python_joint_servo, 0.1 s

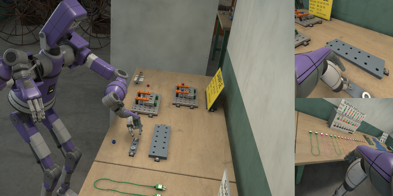R joints 137 93 -70 124 -97 101 -132, 375 -406 319, 0 0 -100, 92 -38 0, 96, tips 15 -12 123, 21 106 124, 4 106 125, -13 107 122. L joints 92 15 -78 89 24 -97 148, 616 9 55, 49 -34 -80, -38 -91 16, 18, tips 15 -24 124, 15 -70 125, 6 -43 75, -10 -40 66. Torso joints 426. Base. Camera 1193 -1091 954, -38 79 -48, 88 47 7
right.servo_j([2.394, 1.618, -1.217, 2.162, -1.701, 1.771, -2.300])
right.gripper.move(0.096)
right.move_thumb(0.015, -0.012, 0.123)
right.move_index(0.021, 0.106, 0.124)
right.move_middle(0.004, 0.106, 0.125)
right.move_ring(-0.013, 0.107, 0.122)
left.servo_j([1.603, 0.264, -1.355, 1.560, 0.410, -1.687, 2.586])
left.gripper.move(0.018)
left.move_thumb(0.015, -0.024, 0.124)
left.move_index(0.015, -0.070, 0.125)
left.move_middle(0.006, -0.043, 0.075)
left.move_ring(-0.010, -0.040, 0.066)
torso.move(0.426)
base.move(0.000, 0.000, 0.000)

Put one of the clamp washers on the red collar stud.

right.servo_j([2.394, 1.619, -1.218, 2.162, -1.701, 1.770, -2.300])
left.servo_j([1.574, 0.220, -1.338, 1.508, 0.376, -1.696, 2.671])
left.move_index(0.015, -0.071, 0.126)
left.move_middle(0.006, -0.044, 0.074)
